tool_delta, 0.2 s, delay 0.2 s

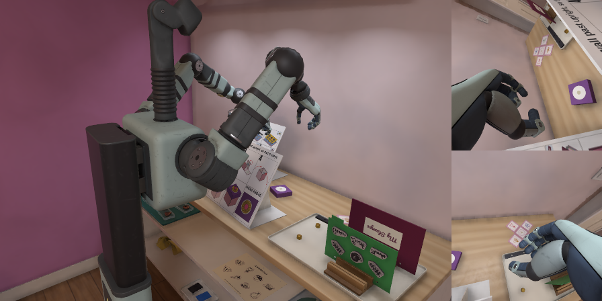R 281 298 1121, -15 91 39, 97 22 -14, 24, tips 13 21 105, 18 57 105, 3 58 105, -10 58 102. L 165 422 1377, 22 96 18, -81 8 58, 15, tips 14 -20 90, 14 -59 92, 5 -36 62, -9 -34 55. Base. Camera 690, 0 34 94, 100 0 0

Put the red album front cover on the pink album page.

R500500500500500500499t500500500i500500500m500500500r500499500 L501500499500500500501t500501500i500500500m500499499r500500500 B510392502
